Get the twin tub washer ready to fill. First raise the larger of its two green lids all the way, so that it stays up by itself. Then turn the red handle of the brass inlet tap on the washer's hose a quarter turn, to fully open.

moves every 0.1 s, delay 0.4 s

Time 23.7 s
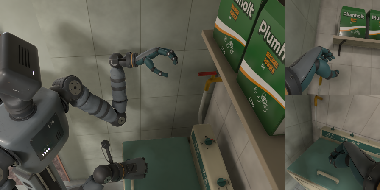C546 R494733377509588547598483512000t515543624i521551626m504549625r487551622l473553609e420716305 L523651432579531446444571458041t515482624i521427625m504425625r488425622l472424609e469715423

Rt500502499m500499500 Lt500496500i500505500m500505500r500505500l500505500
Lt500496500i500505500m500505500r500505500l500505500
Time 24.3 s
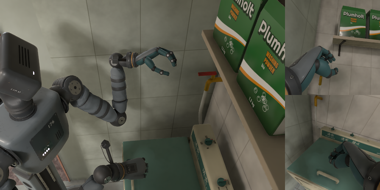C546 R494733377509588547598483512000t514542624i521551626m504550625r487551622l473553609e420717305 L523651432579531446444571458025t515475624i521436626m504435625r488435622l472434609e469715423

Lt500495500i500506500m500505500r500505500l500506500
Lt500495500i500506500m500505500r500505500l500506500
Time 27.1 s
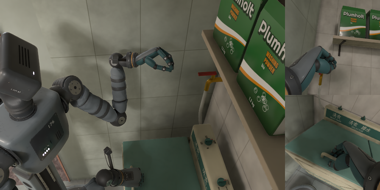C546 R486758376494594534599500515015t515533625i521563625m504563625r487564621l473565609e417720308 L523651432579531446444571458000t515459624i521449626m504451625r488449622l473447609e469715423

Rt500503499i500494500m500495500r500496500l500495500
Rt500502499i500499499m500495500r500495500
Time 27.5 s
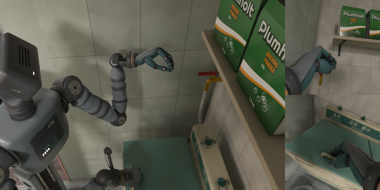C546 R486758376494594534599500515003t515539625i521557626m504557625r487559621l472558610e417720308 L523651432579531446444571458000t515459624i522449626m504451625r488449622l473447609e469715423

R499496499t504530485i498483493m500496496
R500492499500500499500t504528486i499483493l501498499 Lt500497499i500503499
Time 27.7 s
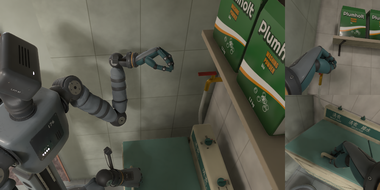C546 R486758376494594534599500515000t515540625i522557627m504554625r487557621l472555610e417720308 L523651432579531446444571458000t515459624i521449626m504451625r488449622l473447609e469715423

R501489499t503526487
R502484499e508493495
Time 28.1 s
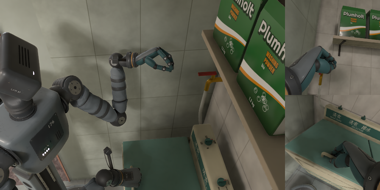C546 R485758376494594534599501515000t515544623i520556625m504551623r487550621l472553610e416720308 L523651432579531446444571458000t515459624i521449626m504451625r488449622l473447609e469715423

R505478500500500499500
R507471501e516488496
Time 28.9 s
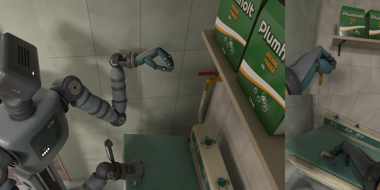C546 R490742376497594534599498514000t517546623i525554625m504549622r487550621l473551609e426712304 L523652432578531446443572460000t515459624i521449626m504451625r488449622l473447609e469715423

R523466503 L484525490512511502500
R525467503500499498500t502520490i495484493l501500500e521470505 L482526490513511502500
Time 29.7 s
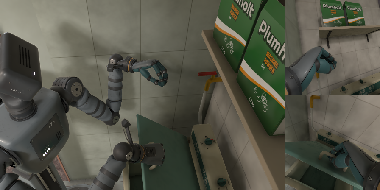C546 R510713378502594534599493513000t516548622i524553625m504550622r487550621l474551609e445690307 L516668427562552441434575496000t515459624i521449626m504451625r488449622l473447609e460720428

R517486501e508477511 L491508496504504501500
R510490501500501498500t503521489i498482492e504486508 L494505499503502501500
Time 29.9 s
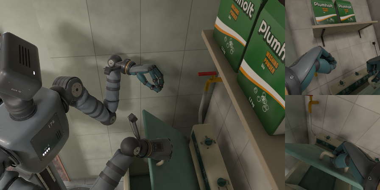C546 R516708379502594535599492514000t513547622i517555625m504550622r487550621l474552609e449686310 L511674425557558442433574508000t515459624i521449626m504451625r488449622l473447609e456722429

L496501499
R499495500
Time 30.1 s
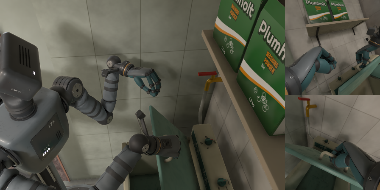C546 R523703380504594535599491514000t515548622i521555625m504550622r487550621l473552609e452678312 L509678423553563443433572517000t515459624i521449626m504451625r488449622l473447609e452723432

Rl501499500
Rl500499500
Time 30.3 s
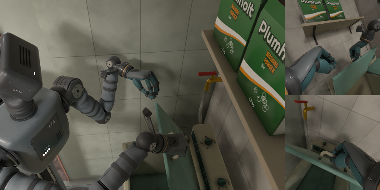C546 R528701380504594535599491513000t515549622i522556625m504550622r487550621l473553609e453673314 L507680422550565443433571521000t515459624i521449626m504451625r488449622l473447609e450724433

hold
hold
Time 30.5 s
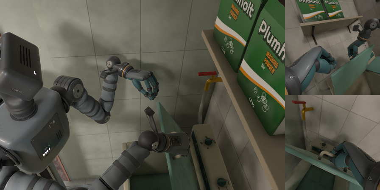C546 R530700380505594535599490512000t517549622i526555625m504550622r487550621l473553609e454671315 L507681422550566444432570523000t515459624i521449626m504451625r488449622l473447609e449724433

L497499499
Rl502499500 L495499499
hold
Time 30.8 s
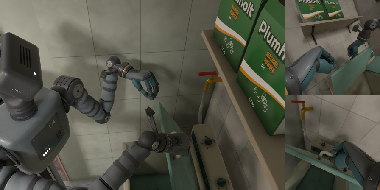C546 R530700380505594535599490512000t517549622i526554625m504549622r487550621l473552609e454671315 L506681422549566444432570523000t515459624i521449626m504451625r488449622l473447609e449724433

hold
L498499500
Ri493482492l502499499
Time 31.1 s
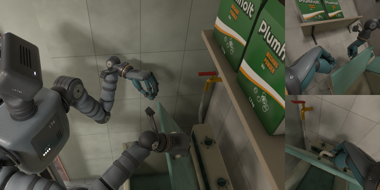C546 R530700380505594534599490512000t517549622i526554625m504549622r487550621l473552609e454671315 L506680422550566444432570523000t515459624i521449626m504451625r488449622l473447609e449724433

R497498499500500499500
hold
Rl502501500
hold
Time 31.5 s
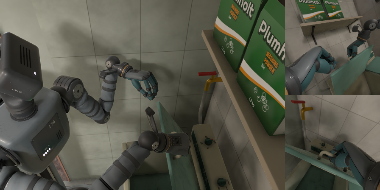C546 R530700380505594534599490512000t517549622i526554625m504549622r487550621l474552609e454671315 L506680422549566444432570523000t515459624i521449626m504451625r488449622l473447609e449724433

R498498499
hold
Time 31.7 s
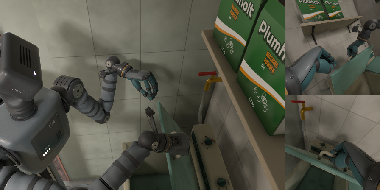C546 R530701380506594534599490511000t517549622i526554625m504549622r487550621l475552609e454671315 L506680422549566444432570523000t515459624i521449626m504451625r488449622l473447609e449724433

Rt502521489l501501499
hold
R498499499500500500500t502517491i494485493l501502500
Rt500506497i498495498m500499500l500500501 L496502499501502500500
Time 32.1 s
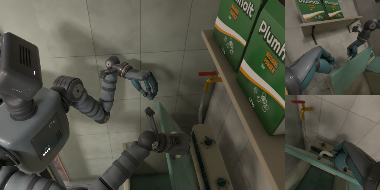C546 R530701380506594534599490511000t517549622i526554625m504549622r487550621l476553609e454671315 L506680422549566444432570523000t515459624i521449626m504451625r488449622l473447609e449724433

Rt500499500i501501500m500501500l500499500 L494505498503503500500e491501506
Rt500497500i502502500r500501500l500501500 L490510495506505501500e483502511
Rt500497500i502502500m500503500r500502500l500502500 L487514492509507502500e482501511
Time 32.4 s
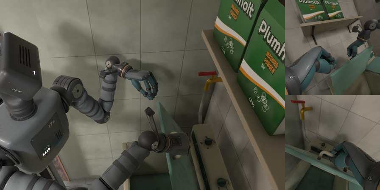C546 R530701380506594534599490511000t517549622i526554625m504549622r487550621l477553608e454671315 L506680422550566444432570523000t515459624i521449626m504451625r488449622l473447609e449724433

Rt499497500i501502500m500503500r500503500l500504501 L485518491511508502500e479501513
Rt499493500i501504500m500507501r500507500l500506501 L485521491511509502500e478500513
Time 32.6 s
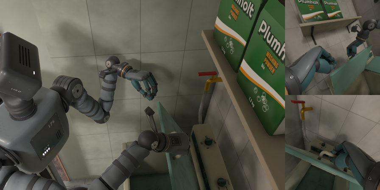C546 R530701380506594534599490511000t516548622i524555625m504549622r487550622l476554609e454671315 L505681422548567444433570525000t515459624i521449626m504451625r488449622l473447609e449724433

R497494499500499500500t498485502i499509500m500507501r500512500l499510501 L492520493510509502500
R497486498501498500500t498482502i498511500m500515502r500516500l498514500e501490499 L501517494509508502500
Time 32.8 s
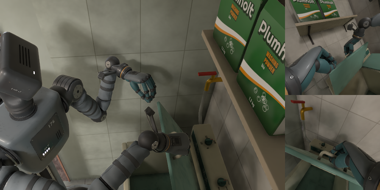C546 R530700380506594534599490511000t517547622i526556626m504550622r487550621l476553608e454671315 L503683421546569445433568529000t515459624i521449626m504451625r488449622l473447609e445724435

R497477493t499485502i496509500m500513502e500478493 L511512497506504502500
R497470487i497504500m500510502l498507500e499470490 L519507499504501501500e506499502
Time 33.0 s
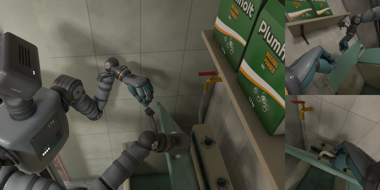C546 R530700379506594534599490511000t517545622i527558626m504552622r487553621l476556609e454671315 L500689419541576449434563542000t515459624i521449626m504451625r488449622l473447609e440724438

R493465481i497501500e495467485 L524499501503498500500e517494506
R488464476i498500500e492472480 L526491502503495500500l499499500
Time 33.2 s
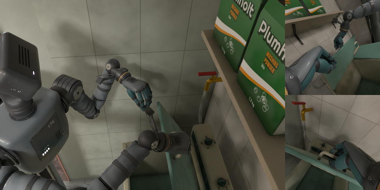C546 R530698379505594535599490512008t515537623i526563626m504557623r487560621l475562610e454671315 L499693418536580452437559550000t515459624i521449626m504451625r488449622l473447609e437724440

R482470472t500499500l499501500 L533487502503492500500
R477476470i499500500 L541485503503489500500
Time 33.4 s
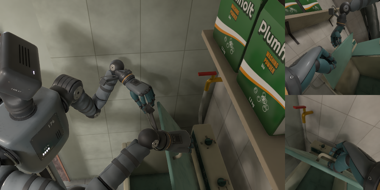C546 R530693378505593535599489513026t515527624i524569626m504567624r487569621l474570609e454666313 L502696417534582455437556554000t515459624i521449626m504451625r488449622l473447609e438724441

R473483468 L545485504504487500500
R470490467 L545486504504487499500
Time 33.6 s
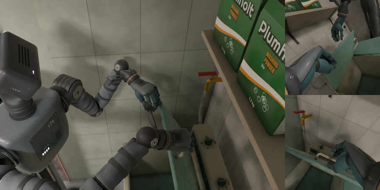C546 R528685373506593535599489513029t515525624i522569626m504569625r487570621l473571609e453659309 L507695418535583457436554554000t515459624i521449626m504451625r488449622l476449609e441722442

R468495468 L545487503504488499500
R468499471 L544489503505488499500
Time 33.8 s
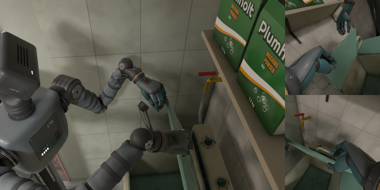C546 R525680368506593535599489513029t515525624i522569626m504569625r487570621l473571610e450655303 L513693418537584461434553553000t515459624i521449626m504451625r488450621l475448609e446720444

R473501477 L541492503504488499500
R479502481 L536495503504489499500
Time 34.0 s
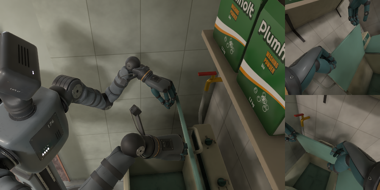C546 R518676360506593535599489513029t515525624i521569625m504569625r487570621l472572609e446653296 L526689419540586469428551546000t515459624i521449626m504451625r488450621l474448609e453716447

R485503487 L528498502503492499500
R490502492 L520500501502495499500
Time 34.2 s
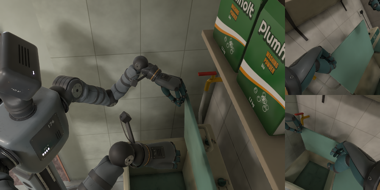C546 R513675354506593535599489513029t515525624i521569625m504569625r487570621l472572609e440654288 L534688420543587474425550543000t515459624i521449626m504451625r488451621l473447609e459711448

R495500496 L513500501501496499500
L508500501501497500500
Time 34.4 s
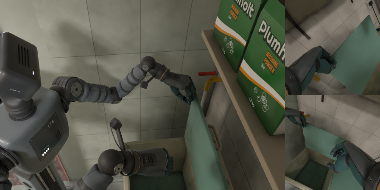C546 R506675348506593535599489513029t515525624i521569625m504569625r487570621l472572609e435655282 L546686421545587482420548536000t515459624i521449626m504451625r488451621l473447609e464707449

Lt501496499m500498501
L505501502
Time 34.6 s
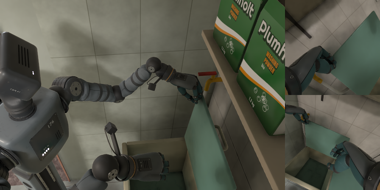C546 R503676346506593535599489513029t515525624i521569625m504569625r487570621l472572609e432655279 L552685422546588487419548533000t515459624i521449626m504451625r488451621l473447609e468704448

hold
hold
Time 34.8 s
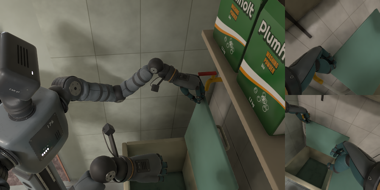C546 R502676345505593535599489513029t515525624i521569625m504569625r487570621l472572609e431656279 L554685422547588489418548531000t515459624i521449626m504454623r489454619l473448609e469703448

hold
hold
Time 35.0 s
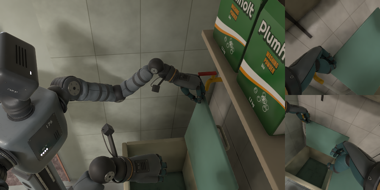C546 R502675345505593535599489513029t515525624i521569625m504569625r487570621l472572609e431656279 L554685422547588490418548531000t515460624i521449626m504455623r489455619l473448609e470703447

R501501502
R502501503
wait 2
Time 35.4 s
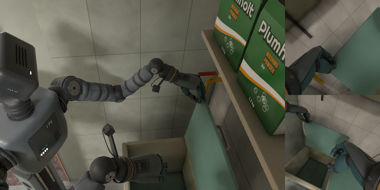C546 R502676345505593535599489513029t515525624i521569625m504569625r487570621l472572609e432656279 L554685422547588490418548531000t515460624i521449625m505455623r489455619l474448609e470703447

L502503502
L498502503e499504498
